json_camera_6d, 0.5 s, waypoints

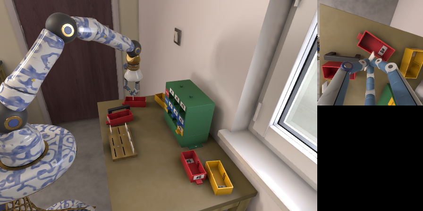R -135 -69 1074, -7 78 62, 100 2 9, 0, tips 0 -9 147, 6 4 146, -5 4 146. Base. Camera 619, 4 -84 -53
{"arm": {"position": [-0.135, -0.069, 1.074], "rotation": [-0.064, -0.626, 0.777, 0.995, 0.015, 0.095], "gripper": 0.000, "thumb": [0.000, -0.009, 0.147], "index": [0.006, 0.004, 0.146], "middle": [-0.005, 0.004, 0.146]}, "base": [0.000, 0.000, 0.000]}

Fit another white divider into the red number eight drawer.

{"arm": {"position": [-0.128, -0.071, 1.113], "rotation": [-0.030, -0.644, 0.764, 0.997, 0.032, 0.066], "gripper": 0.007, "thumb": [0.000, 0.006, 0.138], "index": [-0.011, -0.006, 0.134], "middle": [0.014, -0.008, 0.133]}, "base": [0.000, 0.000, 0.000]}
